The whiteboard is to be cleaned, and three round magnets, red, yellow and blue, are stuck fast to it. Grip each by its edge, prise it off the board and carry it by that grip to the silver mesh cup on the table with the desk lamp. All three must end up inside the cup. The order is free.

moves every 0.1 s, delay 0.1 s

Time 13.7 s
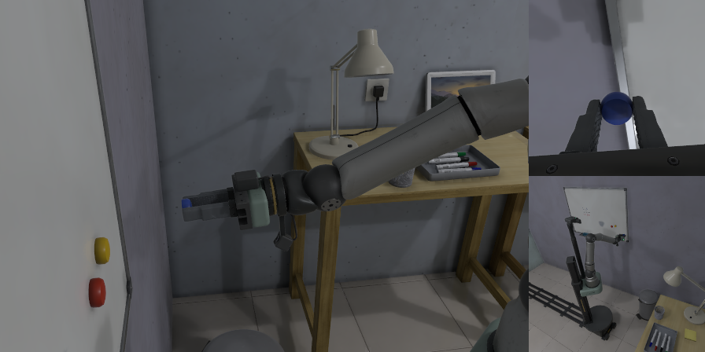C528 R469610429401513491508492401031e606560424

R514521552497512494500
R515520552498512494500
R516521552498512493500
R519520552497512493500
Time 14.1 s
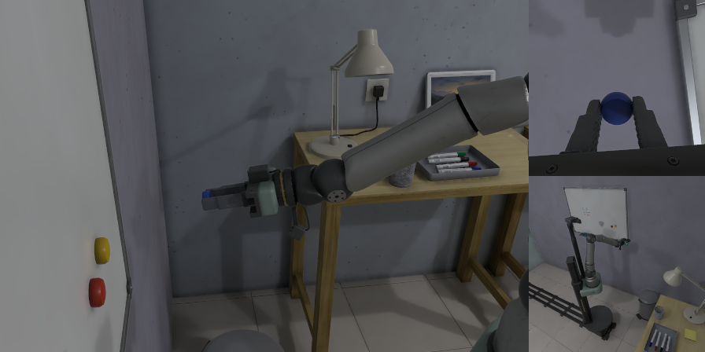C528 R475620453403522508489489401031e606559427

R520519552497512494500
R522518551497512494500
R524518550497513493500
R526518549497513493500
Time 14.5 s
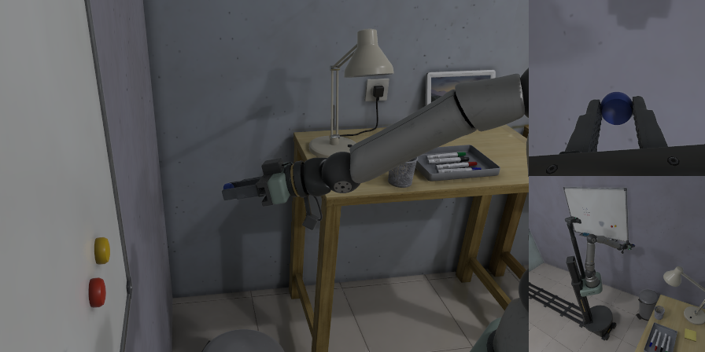C528 R484628475408532524470486406031e607559430

R527518548497512493500
R528517548497512493500e497501503
R530516548497512493500
R531515546497512493500
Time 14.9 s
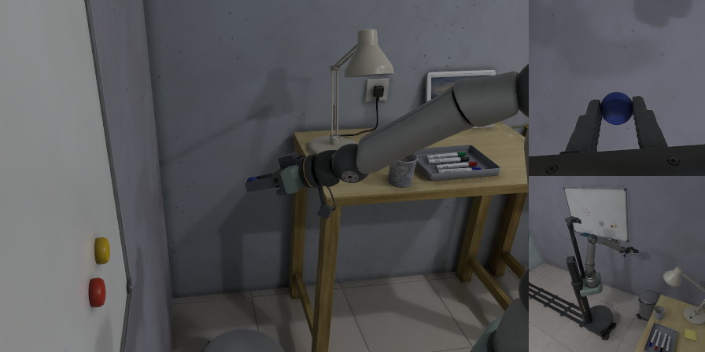C528 R497636496418543538452486413031e606560432

R533514547497513493500
R534514545497512493500
R535513544496512494500
R536512544496512494500
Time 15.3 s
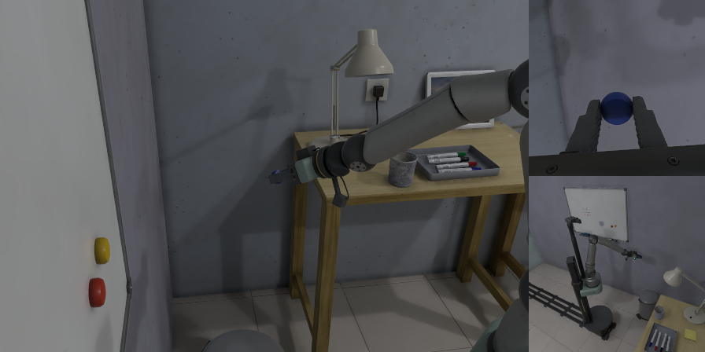C528 R511642516431553550436488424031e606560437

R535510542496511494500
R531508536497509495500
R527507529497508495500
R523506525497507496500
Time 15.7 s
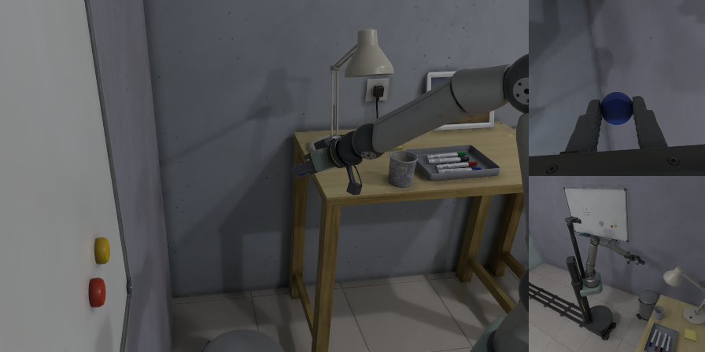C528 R526646533444561557424490436031e609561445

R525505527497507496500
R528505529497507496500
R531505531497507496500
R535506535496508496500
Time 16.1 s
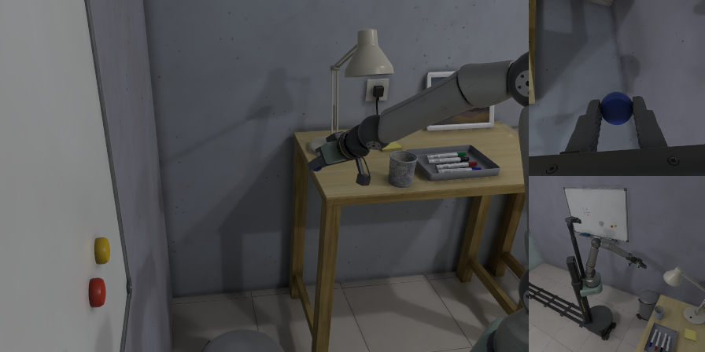C528 R537649545454567559417492445031e616562455

R538507538495510495500
R540507539495510495500
R541506539495509495500
R543505539495508496500
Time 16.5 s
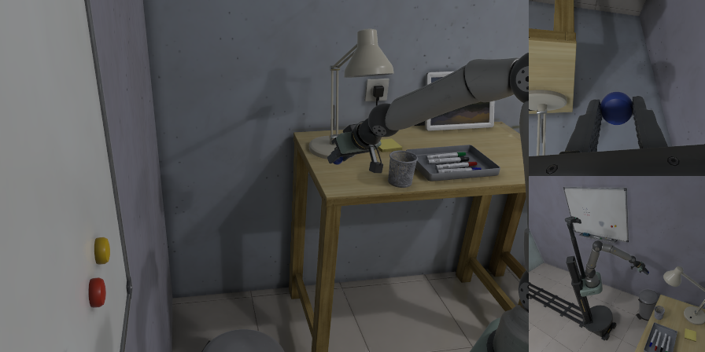C528 R551652560466573559410494456031e620565462

R542506538495508496500
R542507537495508496500
R541507536495508497500e514514525
R543507536495508497500e515516526
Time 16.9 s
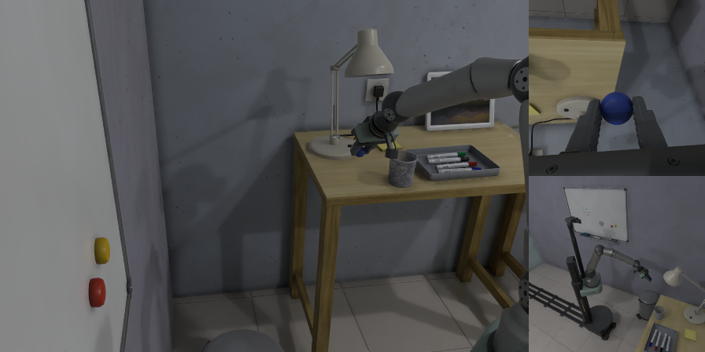C528 R572655578479580556405497469031e627571476

R543508536495507497500
R542509535495507498500
R542511534495507498500
R541512534496506498500
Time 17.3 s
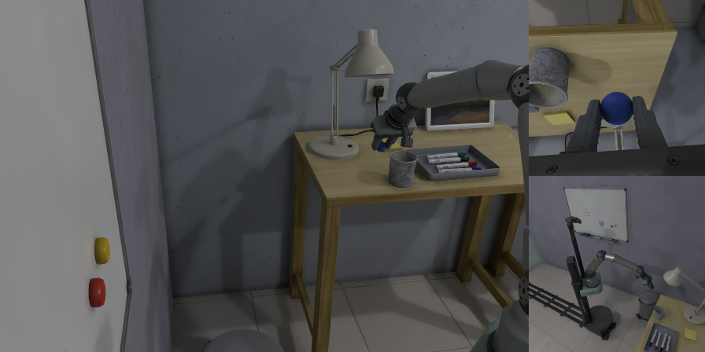C528 R591658594488585551402499480031e633580488

R540515535496505498500
R539518535496505499500
R535521534496505499500
R527521531498504499500e507535527
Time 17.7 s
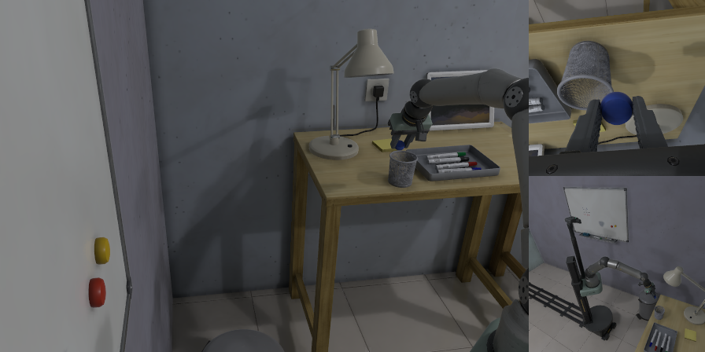C528 R606664607493588546401500487031e636589497

R518521527499503500500
R510517520
R503512513
R500505506
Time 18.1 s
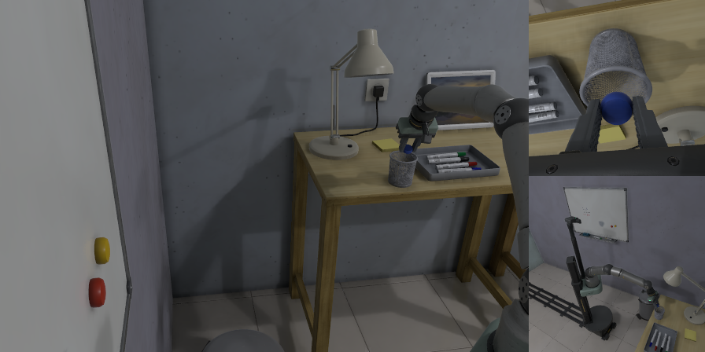C528 R614673619496590544400500491031e638603507

R500502502
hold
hold
R499505501499500500500
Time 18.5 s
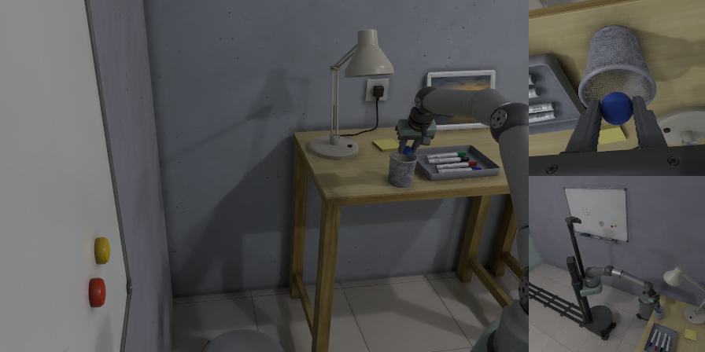C528 R614675621496590544400500491031e637606508

R499511502498500500500
R499519505497500500500
R499522507497500500500
R499524508498500499500
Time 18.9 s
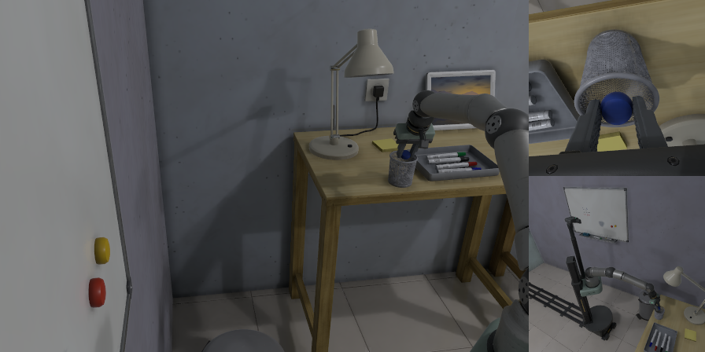C528 R614682623496591540400500491031e636613512

R499521507498500499500
R500518507
R501515506499500500500
R500512505
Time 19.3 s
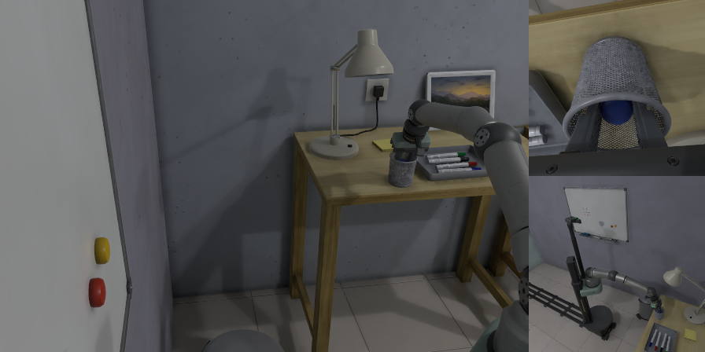C528 R614690626497592538400500491031e633622516

R499510504499500500500
R499509503
R500507503
hold
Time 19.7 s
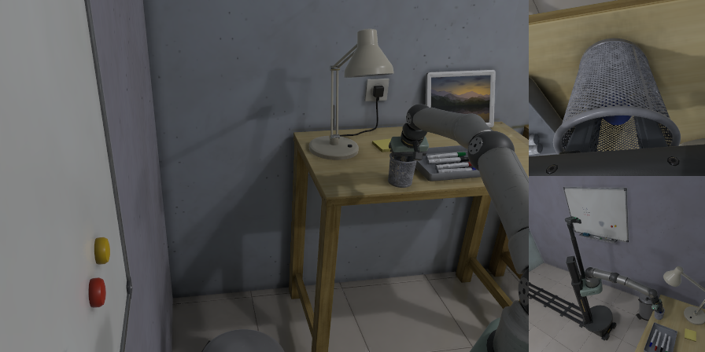C528 R613694627497593537400500491031e632627517

R500501501500500500510
R500500500500500500505
hold
hold
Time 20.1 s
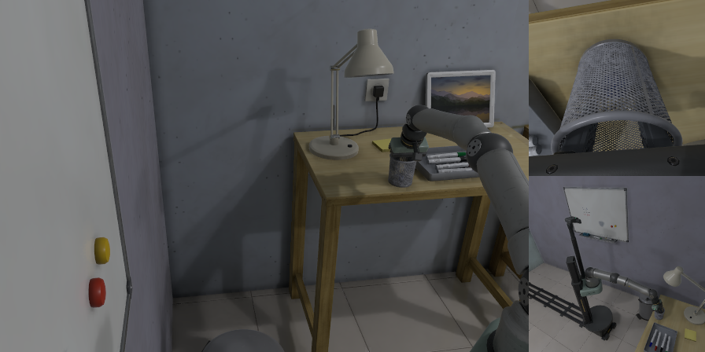C528 R613694627497593537400500491036e631627517

hold
hold
R500493497
R500486494
R501476491501500500500
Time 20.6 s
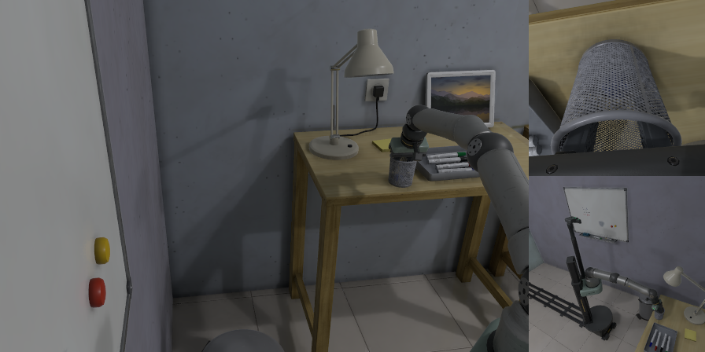C528 R614692627497593537400500491036e632624516

R501470489
R501466486502500500500
R499466485504500501500
R489467483503498501500
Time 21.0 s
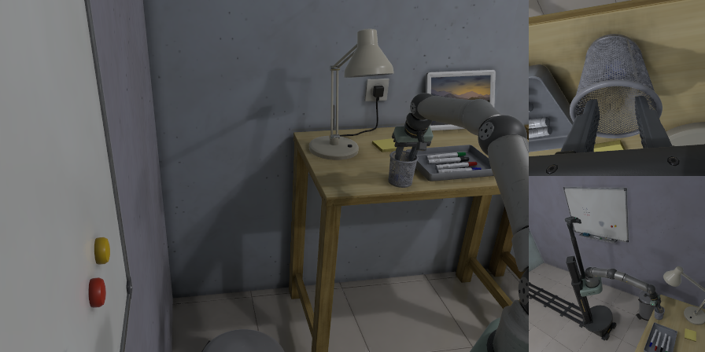C528 R614679621497592540400500491036e636608509

R475471480502496501500e500470483
R463477476501494501500e497472482
R459480472501493501500
R455484470501492502500
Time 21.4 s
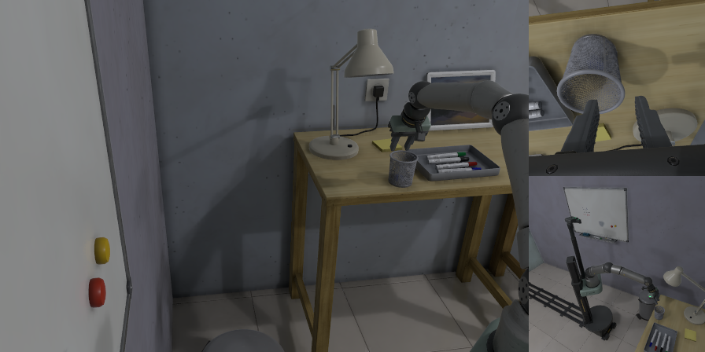C528 R605668613493590543401499486036e635598503

R454486468501492502500
R456487466502493502500
R457488465502493503500
R458489464502493503500
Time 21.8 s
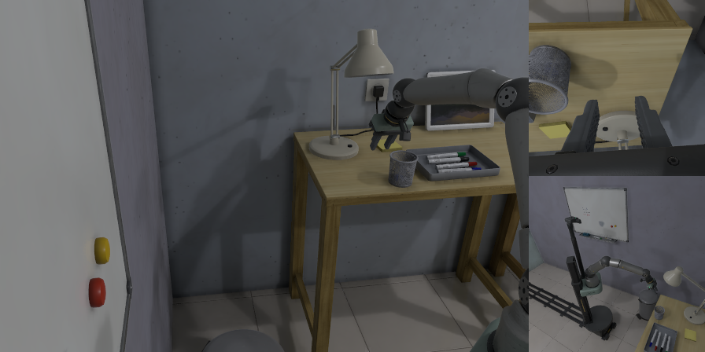C528 R583661597485588544404497473036e630584492

R458491463501493503500e495483481
R458491462501493503500
R460491462502493503500
R459491460503492504500
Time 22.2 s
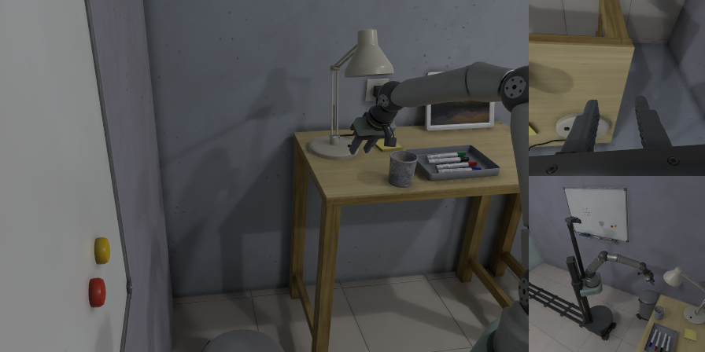C528 R567658583477587544407494465036e628578485

R460492459502492504500
R462493460502493504500
R461492459503493504500
R463492458503493505500e495489480
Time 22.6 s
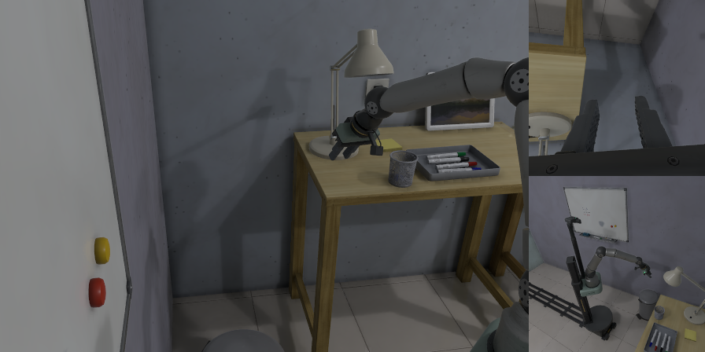C528 R548654563466583545413490453036e623570473

R463492457503492505500e496490481
R464492457503492505500e494491481
R463491456503493505500
R465490457503493505500
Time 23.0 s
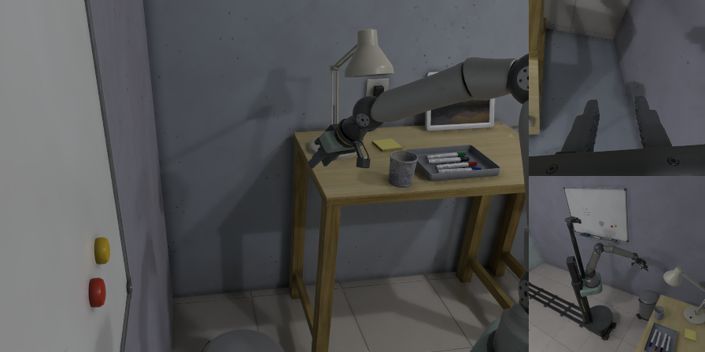C528 R532650544455578544419486443036e620565464

R465490457503492505510
R465490456504492505500
R465489455504492506500
R466488455504492506500
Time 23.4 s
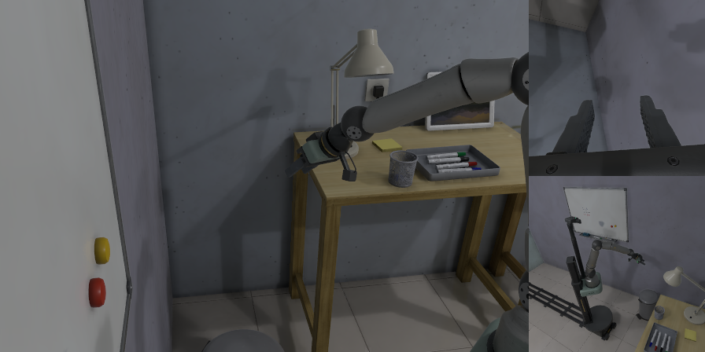C528 R516645524444571543428484433046e616562454

R467488456504492506500
R467488454504492506500
R469487456504492506500
R476488464503493505500
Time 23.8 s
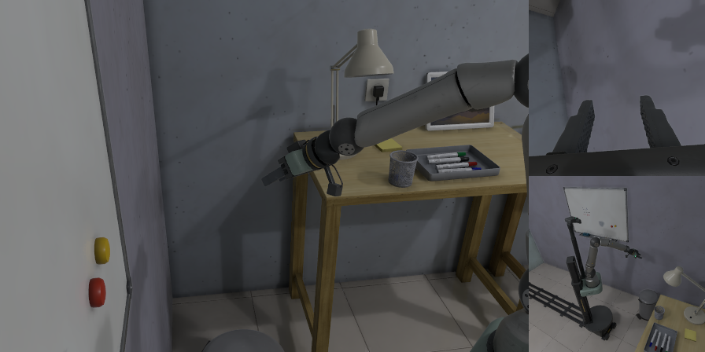C528 R502640505433563539438482424046e611560443

R483492474502495504500
R486494479502496503500
R486494478502496503500
R487493478502496503500
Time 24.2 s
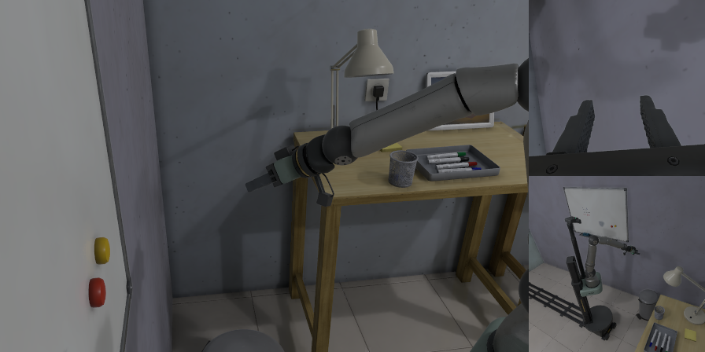C528 R494636493426557536445481418046e609560437

R487492477502496503500
R487492477502496503500
R487492477502496503500
R485490474502496504500
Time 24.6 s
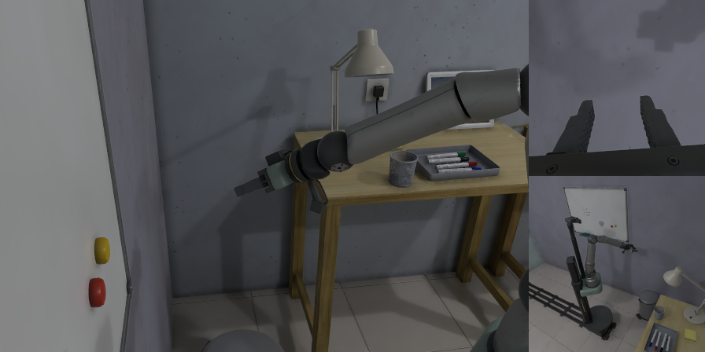C528 R488633483422553533451481415046e607560430

R481487465503494505500
R478484457504493506500
R478483453504492507500
R478482449504491507500
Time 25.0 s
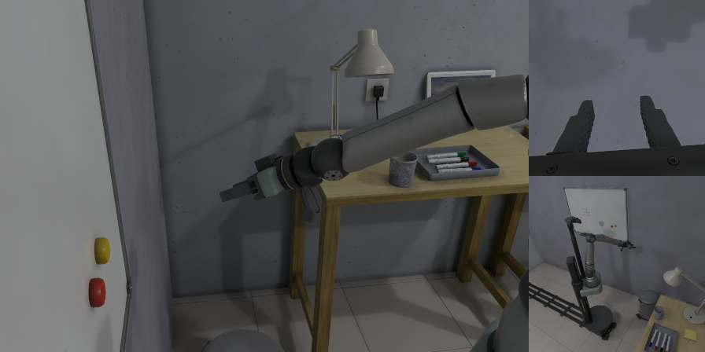C528 R481628470416546529459481411046e605560423

R480481449504491507500
R481480448505491507500
R483481447505491508500
R485480446504491508500
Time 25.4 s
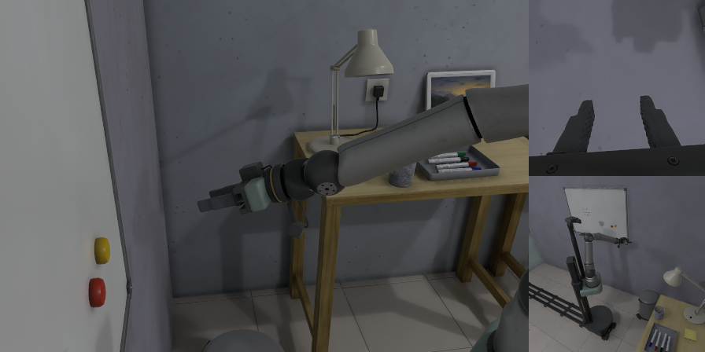C528 R471618445408534518475485404046e605561412

R488480447504492507500
R489480447504492507500
R491480445504491508500
R493480446504491508500
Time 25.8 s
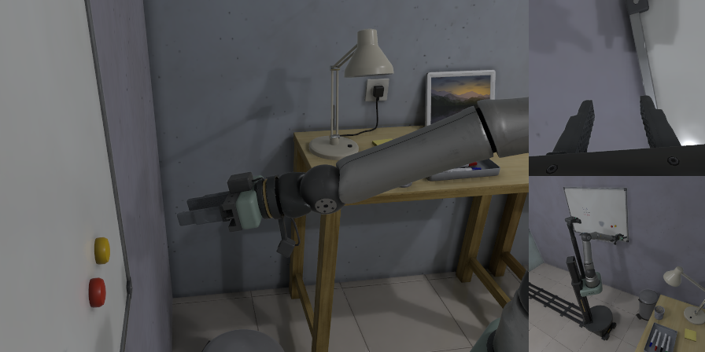C528 R467610424403524510487488402046e606562406

R495480446504491508500
R496480445503491508500
R497480446503491508500
R498481447504492508500e500503489
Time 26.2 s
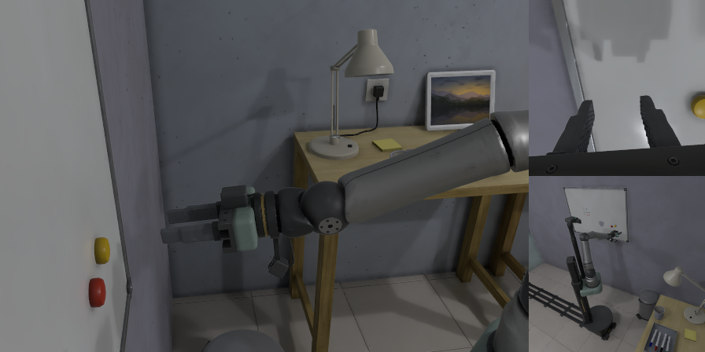C528 R464602400401512497502493400046e607563400

R497483454504493507500e498503492
R496487462503494506500e495503495
R493492475502496504500e492503498
R492495486501498502500
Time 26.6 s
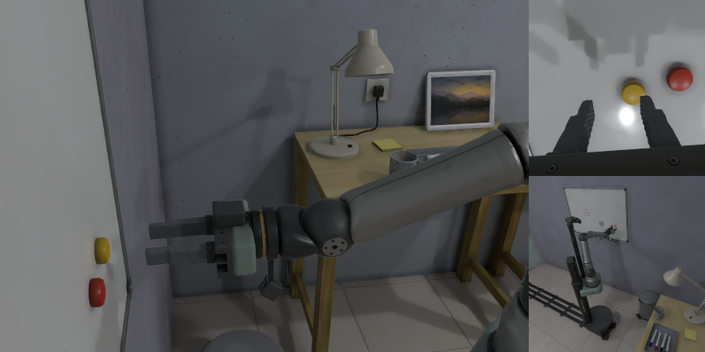C528 R463594380401502487513499401046e606564396

R495498495
hold
R500500500
hold
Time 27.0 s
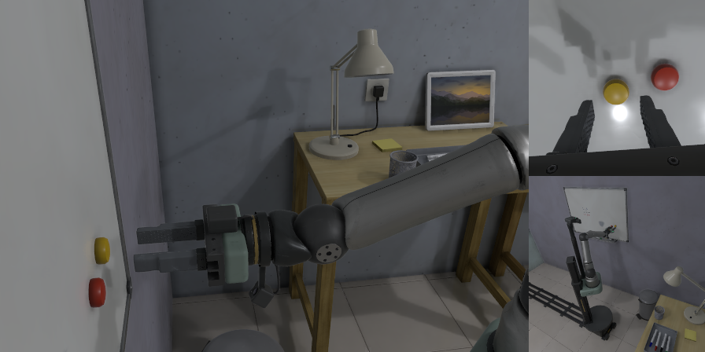C528 R461593376401500485515500401046e604565395

R499500500
R495500500
R490500500
R484500499
R482499499
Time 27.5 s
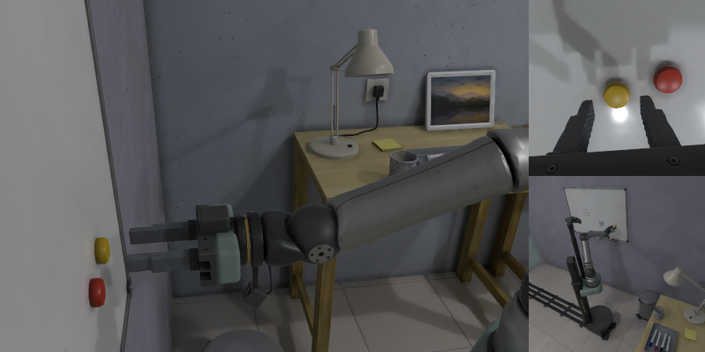C528 R457593376401500485515500401046e601567393

R483500498
R487500498
R490500498
R493500499
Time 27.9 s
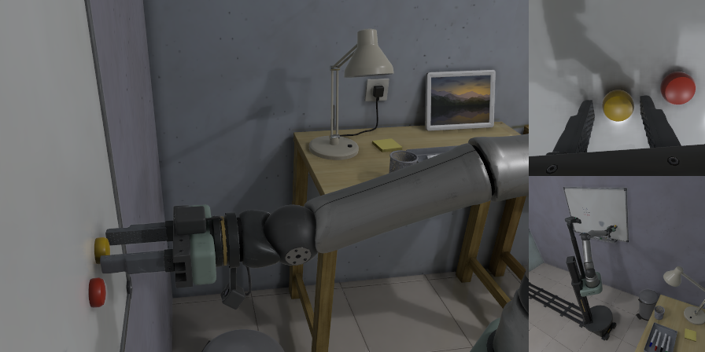C528 R450593375401500485515500401046e595570392

R497500499
hold
R500499500500500500460
R500500500500500500460
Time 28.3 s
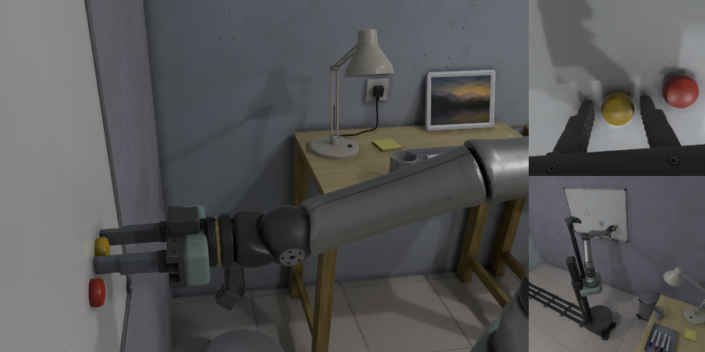C528 R449593375401500485515500401038e595570391

R500500500500500500462
hold
R500501501500500500500
hold
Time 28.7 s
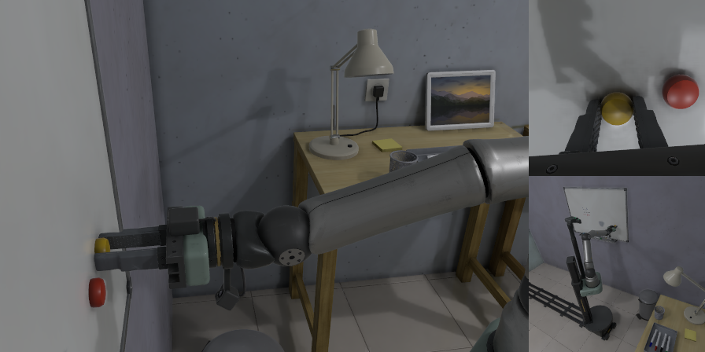C528 R449593375401500485515500401031e595570391

hold
R500500500500498500500
R501500501500495500500
R502500502500492500500
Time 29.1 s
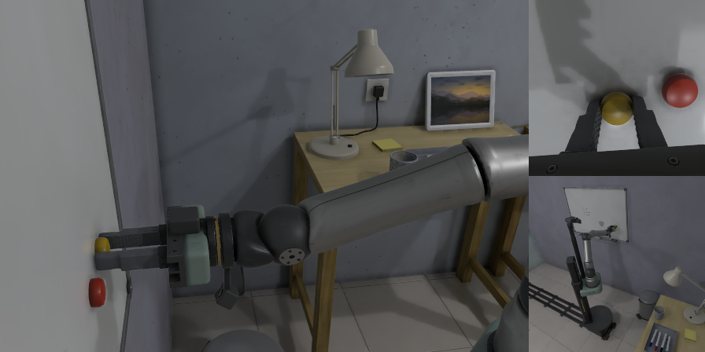C528 R450593375402500482518500402031e594569394

R503500501500491500500
R506499501500492500500
R509500500500494500500
R512500501500496500500
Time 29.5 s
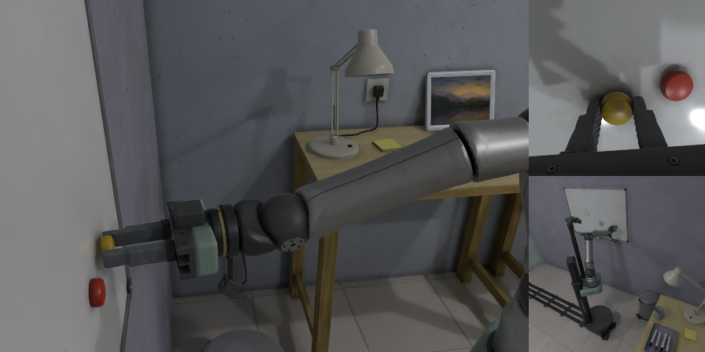C528 R451592375404500472528500404031e593567401

R514500502500497500500
R513499502
R510500501
R505501500
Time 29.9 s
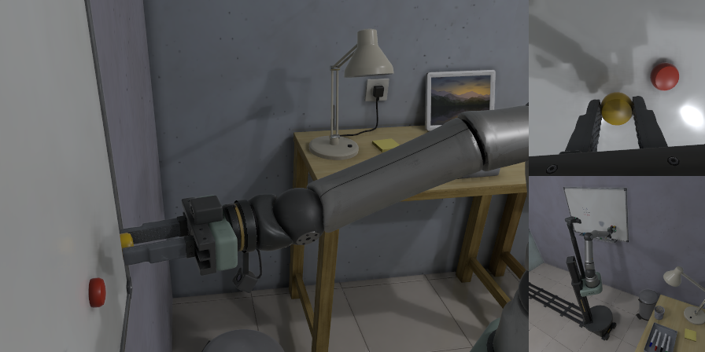C528 R457593376405500468532500405031e598564406

hold
hold
hold
R505501505
R510502511500501499500
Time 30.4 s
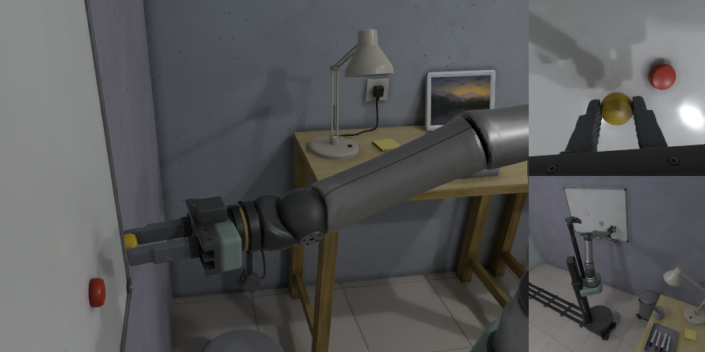C528 R458593376405500468532500405031e599564406

R513505521499503498500
R513511531499504496500
R510516542498507494500
R508519550498509493500
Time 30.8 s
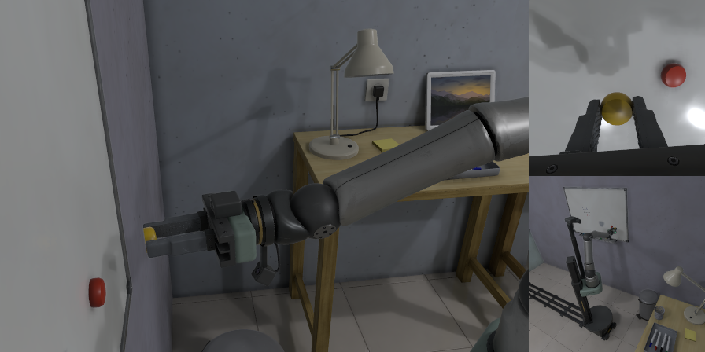C528 R463596387404503473527498404031e604561411

R506522552498510493500
R505522554498511493500
R505522554497511492500
R506522554497511492500
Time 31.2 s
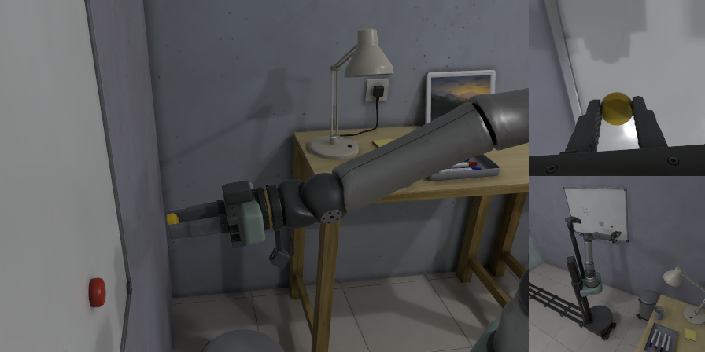C528 R466606410402513488511492401031e606560416

R507521554497511492500e500500503
R509521553497511493500
R511521552498511493500
R513520554497512492500
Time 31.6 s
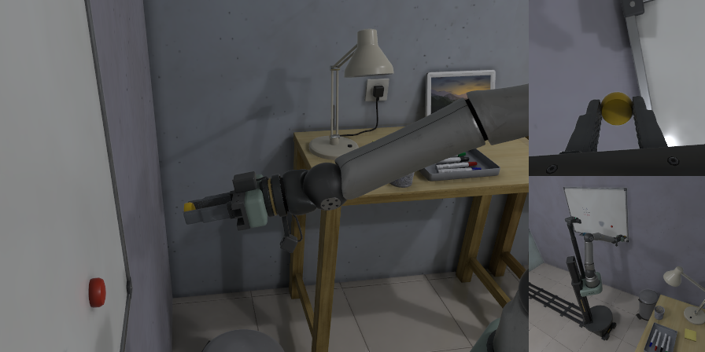C528 R469614431403523501496488401031e606560417

R515520553497512492500
R517520552497511493500
R518520552497511493500
R520519552497511492500
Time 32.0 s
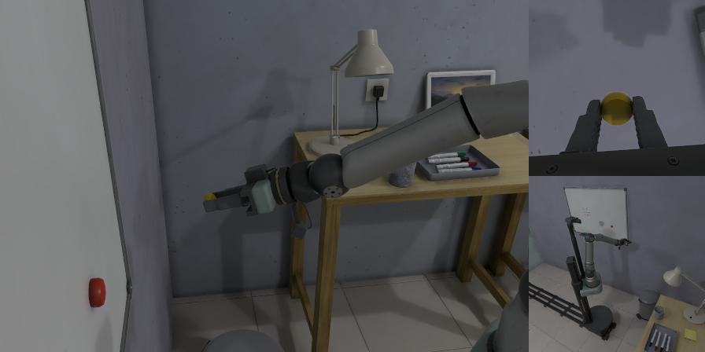C528 R477624457408535518475484404031e605560422

R522518551497511492500
R524517550497511493500
R526517548497511493500
R528517548497511493500
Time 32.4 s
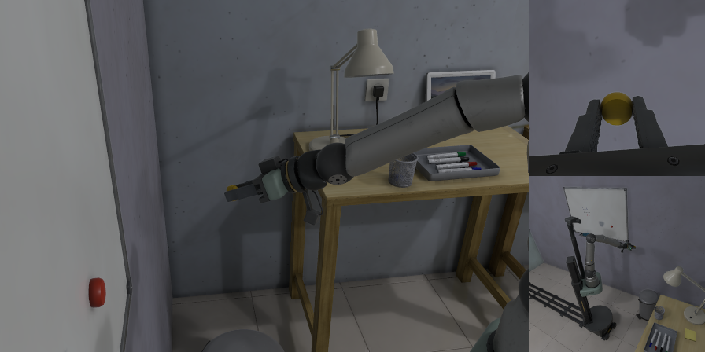C528 R487632479417546531458484411031e606560427

R529515548497511493500
R529514546497511494500
R523510535497508495500e503500513
R516507522498505496500e504500511
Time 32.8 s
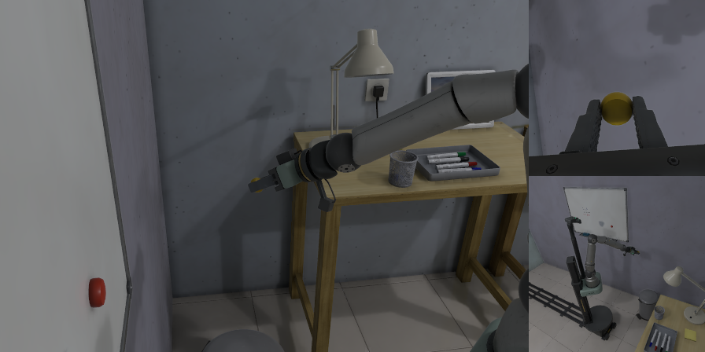C528 R498638498426554540444485419031e606560432

R514505518499504497500e506500512
R513505518498504498500e507500515
R513505518498504498500e508500517
R515505520499505497500e510501518
